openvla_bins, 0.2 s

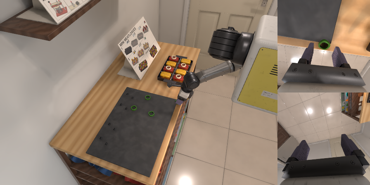R 788 -450 1047, 5 70 71, -88 -31 36, 94. L 255 40 1270, -21 61 77, 38 -67 64, 56. Base. Camera 992, -5 -70 -72

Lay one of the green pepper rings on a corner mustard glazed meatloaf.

128 128 128 128 128 128 255 125 134 138 130 128 131 134 128 128 128
